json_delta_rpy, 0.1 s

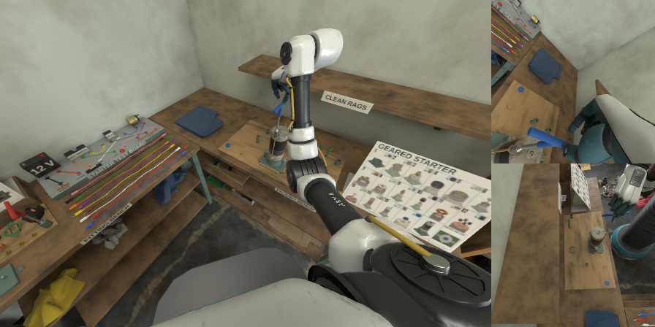R 586 -302 418, 19 -22 -96, 90 42 8, 7, tips 15 30 124, 16 61 126, 6 44 74, -10 40 66, -22 39 59. Base. Head -15 50. Camera 69 -23 724, 62 -17 -77, -27 -96 0

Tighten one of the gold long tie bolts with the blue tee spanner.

{"arm": {"position": {"x": 4.8, "y": 0.2, "z": 0.9}, "rotation": {"roll": 3.1, "pitch": 0.1, "yaw": 4.7}, "grip": 0.02}}
